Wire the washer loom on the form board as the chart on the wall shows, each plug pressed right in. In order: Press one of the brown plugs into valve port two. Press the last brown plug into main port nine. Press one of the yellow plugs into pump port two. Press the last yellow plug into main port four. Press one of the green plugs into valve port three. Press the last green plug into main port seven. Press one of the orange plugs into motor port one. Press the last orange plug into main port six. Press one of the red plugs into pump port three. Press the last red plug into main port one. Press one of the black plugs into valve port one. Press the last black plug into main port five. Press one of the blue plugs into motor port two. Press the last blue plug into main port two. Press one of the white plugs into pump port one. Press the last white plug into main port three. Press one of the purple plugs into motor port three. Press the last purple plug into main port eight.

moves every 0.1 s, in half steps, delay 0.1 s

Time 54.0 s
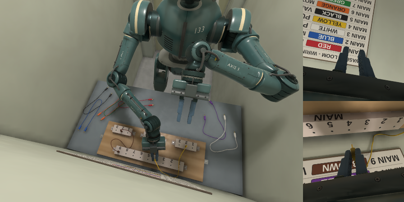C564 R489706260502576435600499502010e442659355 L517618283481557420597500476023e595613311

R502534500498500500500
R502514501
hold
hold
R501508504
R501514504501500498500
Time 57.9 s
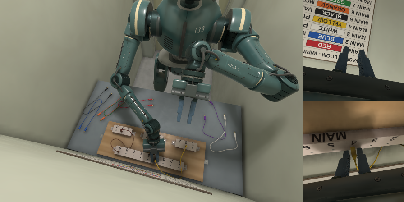C564 R489717260502575433600499502021e445664357 L517618283481557420597500476023e595612311

R501500504
R499486513
R498470525
R493452547505502495500
R486442567514504488510e438480526
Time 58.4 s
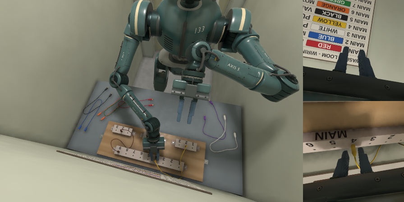C564 R488714262502575433600499502022e442664358 L517618283481557420597500476023e595613311

R476442586524508480500e432474531
R469448600533510473500e430476540
R464458606538512472500e435478545
R461464607542514471500
R460472605544514470500
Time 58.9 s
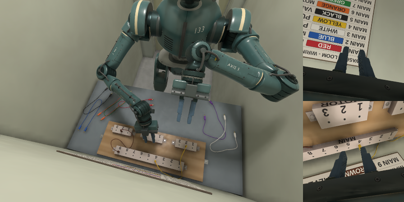C564 R482700286513586451598481492032e424659368 L517618283481557420597500476023e595613311

R461480600546514470500
R459486601549516471500
R461492598549516473500
R462498596550516475500
R462504594550516477500
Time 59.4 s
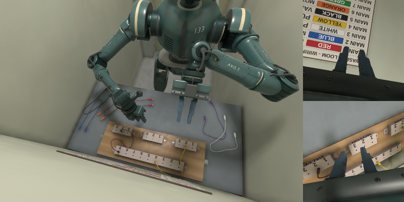C564 R471695313531594486588466467032e412654382 L517618283481557420597500476023e595613311

R460510595550516479500
R460516595551516481500
R460522595553516483500
R458530597554514485500e484490545
R458538597552512487500e486490543
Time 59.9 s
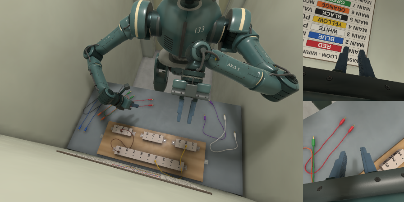C564 R460698338549584522575472439032e405652396 L517618283481557420597500476023e595613311

R458546597551510489500
R463556585545508491500
R471562567537506493500
R482558542526504496500
R492548518516502498500
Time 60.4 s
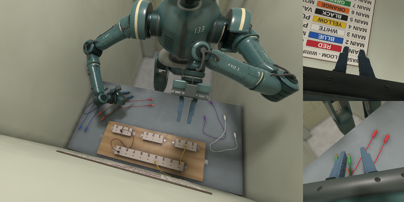C564 R450711362560563550567495426032e404653405 L517618283481557420597500476023e595613311

R497526505508500500500
hold
R500500500
hold
R500502500500500500487
R498510500
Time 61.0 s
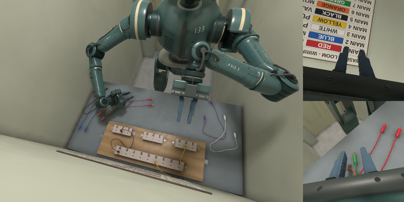C564 R449717364561558554566500425032e406656403 L517618283481557420597500476023e595613311

R499520502
R499530502
R497538503
R499536502
R499526502
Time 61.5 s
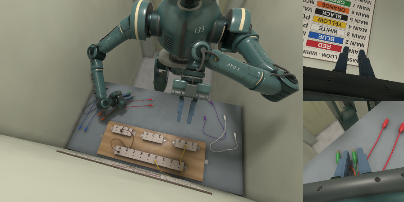C564 R449723365561558554566500425019e407659403 L517618283481557420597500476023e595613311

R500518500
R500514500
R500508500
hold
R500506500498500500481
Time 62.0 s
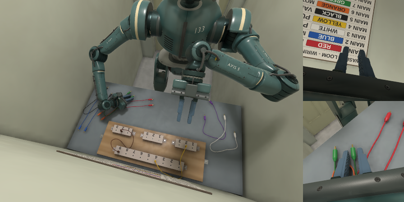C564 R449727365561558554566500425019e409661402 L517618283481557420597500476023e595613311

hold
hold
hold
hold
hold
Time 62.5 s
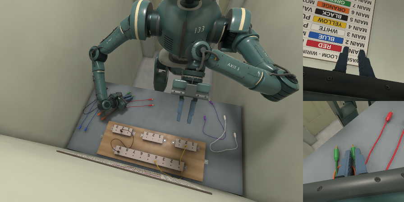C564 R448727365561558554566501425009e408661402 L517618283481557420597500476023e595613311

R500486494
R496462491497500505500
R487430489495498512500
R484406485492494518500
R479392481489492523500
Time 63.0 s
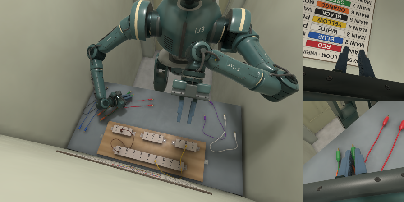C564 R447720364558562553567501426008e406657403 L517618283481557420597500476023e595613311

R474388478490490525500
R471384474488490526500
R469386473486490528500e484442485
R466388471486490528500e485430479
R466390469486490528500e489428474
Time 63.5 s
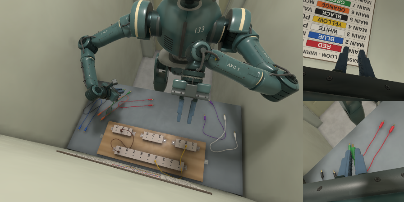C564 R440690357536579549572510431008e400642403 L517618283481557420597500476023e595613311

R468402471486490526500e493434479
R470414472485490524500e496436483
R471418474487492522500e496426484
R471418474486492520500e501416489 Le498500500
R470414472484492520500e506412492
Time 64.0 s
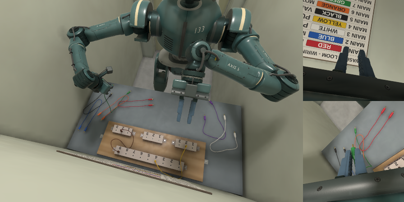C564 R431664350512591540574519435008e399623398 L517618283481557420597500476023e595612311

R470412470483490521500e510416498
R468408471483490521500e515416501
R468412471483492521500e517424502
R470416472484492518500e517434504
R471422474485492516500e517444504
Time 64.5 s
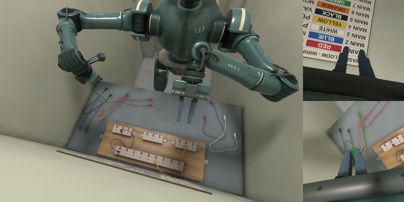C564 R423641342492596526575523438008e401601397 L517618283481557420597500476023e595613311

R474428478485492514500e516454506
R476434479486494512500e514462507
R479438481486494510500e514466505
R481446482488494509500e511474503
R484452483489496507500e511478501
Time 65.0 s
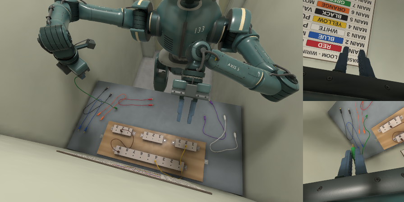C564 R416621336479597512576524440008e406589398 L517618283481557420597500476023e595613311

R489466488493498506500
R495484495497498503500
hold
hold
hold
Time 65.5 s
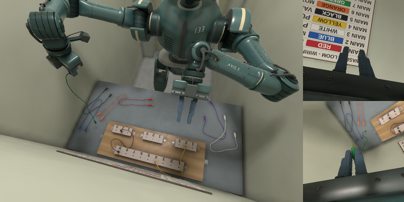C564 R414614333475597506577524441008e407586398 L517618283481557420597500476023e595613311

hold
hold
hold
hold
hold
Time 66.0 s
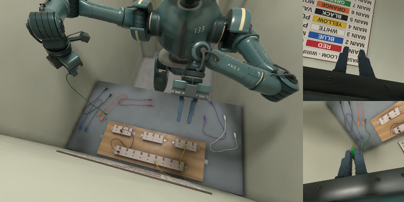C564 R414614333475597506577524441008e407586398 L517618283481557420597500476023e595613311

hold
hold
hold
hold
hold
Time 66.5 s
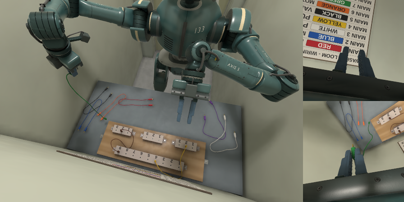C564 R414614333475597506577524441008e407586398 L517618283481557420597500476023e595613311

hold
hold
hold
hold
hold
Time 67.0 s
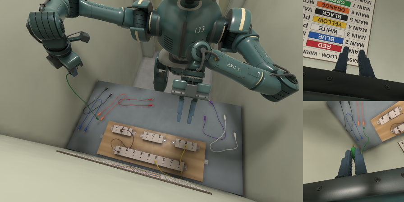C564 R414614333475597506577524441008e407586398 L517618283481557420597500476023e595613311

hold
hold
hold
hold
hold
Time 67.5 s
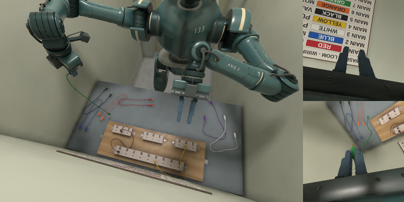C564 R414614333475597506577524441008e407586398 L517618283481557420597500476023e595613311

hold
hold
hold
hold
hold
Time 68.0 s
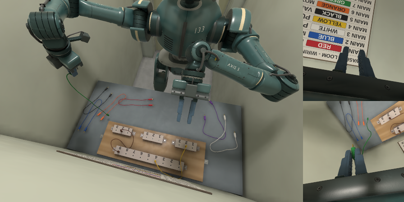C564 R414614333475597506577524441008e407586398 L517618283481557420597500476023e595613311

hold
hold
hold
hold
hold
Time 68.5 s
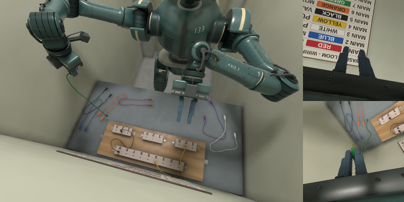C564 R414614333475597506577524441008e407586398 L517618283481557420597500476023e595613311

hold
hold
hold
hold
hold
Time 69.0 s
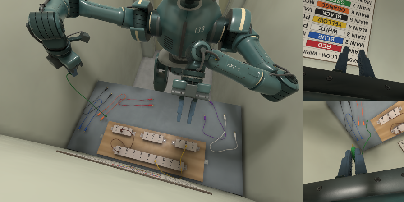C564 R414614333475597506577524441008e407586398 L517618283481557420597500476023e595613311

hold
hold
hold
hold
hold
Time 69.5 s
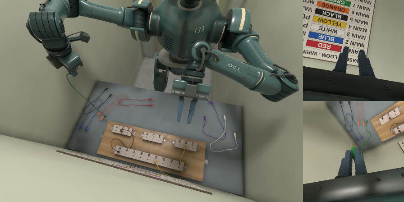C564 R414614333475597506577524441008e407586398 L517618283481557420597500476023e595613311

hold
hold
hold
hold
hold
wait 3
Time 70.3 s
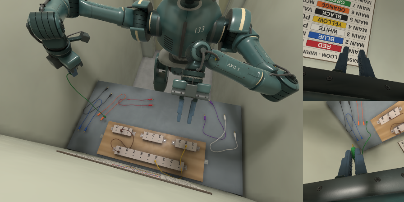C564 R414614333475597506577524441008e407586398 L517618283481557420597500476023e595613311

R518502506e504490507
R542504512499502502500e507482513
R570504516494504508500e511478510
R591506517488504511500e513478503
R605512517485504514500e519472495
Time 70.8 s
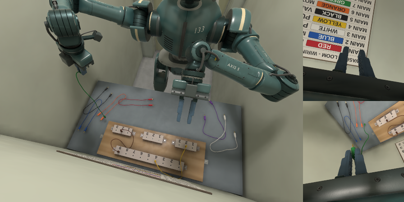C564 R424615336471596503575525439008e409583400 L517618283481557420597500476023e595613311

R606522513481504515500e525468485
R587548495481500515500e522476474
R560576477481496515500e518490463
R516594455482494511500e503512462
R479598441483490508500e485538467
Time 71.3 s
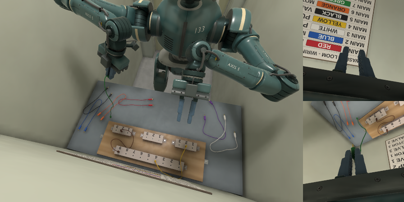C564 R446628335457589487571525435008e414576395 L517618283481557420597500476023e595613311

R455596437485488508500e473554476
R447594437485486506500e473556484
R449594436483482504500
R452596440483480504500e468570496
R457602443484476502500e465586500
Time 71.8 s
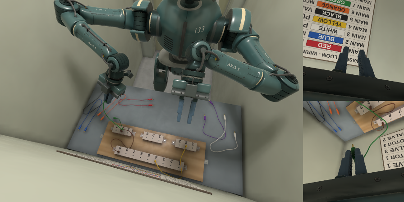C564 R435653318456584469578520441008e409589388 L517618283481557420597500476023e595613311

R462608448485474498500e468586506
R472610453486472495500e470586514
R478614462488472493500e479574514
R485620471489472490500e486562512
R493620479491472488500e490568511
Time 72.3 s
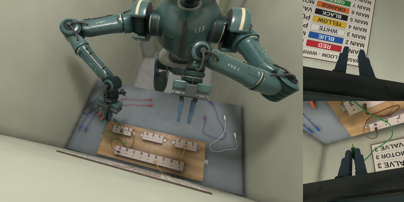C564 R429680307467581452590511457008e402610389 L517618283481557420597500476023e595613311

R500614490493476489500
R501604498496482491500
R500582502499488494500
R499558502
R498528500
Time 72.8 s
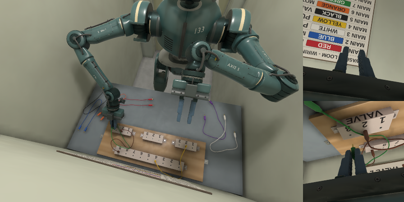C564 R429709305486581443597500476008e401624389 L517618283481557420597500476023e595613311

hold
R500502500500500500500
hold
hold
R499506502
R499512502
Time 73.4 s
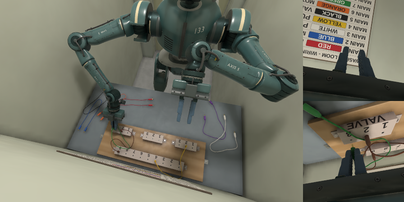C564 R429712305486581443597500476007e401626388 L517618283481557420597500476023e595613311

R499514502
R500512502
R500510500502500500500
R499508496
R499508496
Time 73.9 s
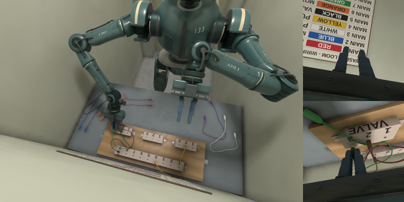C564 R429715305486581444597500476007e402628388 L517618283481557420597500476023e595613311

R498512500
R499518502502500500500
R497522505504500499500
Re504498491
hold
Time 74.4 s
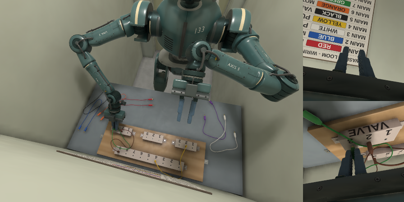C564 R429716305486581443597500476007e402628387 L517618284481557420597500476023e595613311

hold
hold
R497524505506502499500
R498532507508502498500
R498538509
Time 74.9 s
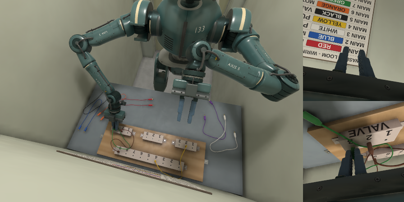C564 R429717305486582444597500475007e402628386 L517618284481557420597500476023e595613310

R499540511508500498500
R497544511512500497500
R497548513
hold
hold
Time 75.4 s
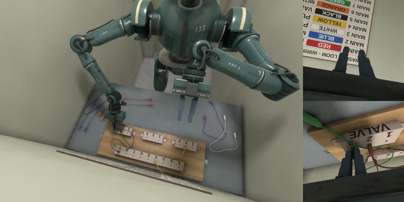C564 R429718305486581443597500476007e402629386 L517618284480557420597500476023e595613311

R499538511510500498500
R498526507508500498500
R499518504506500499500
R500510502502500500500
R500504500
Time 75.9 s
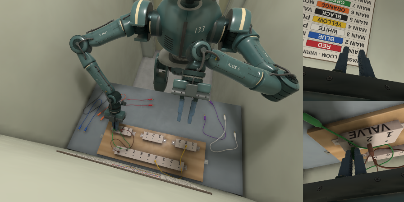C564 R429718305486581443597500476007e402629387 L517618283481557420597500476023e595613311

R500498498500500500500
hold
hold
R501498498498500500515
hold
R500498498500500500500
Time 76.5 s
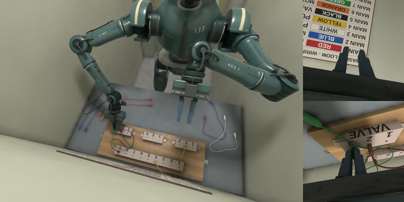C564 R429717305486581443597500476010e402629387 L517618283481557420597500476023e595612311

R500500500
R500498502
R502486510
R503468520
R503450530509496504500
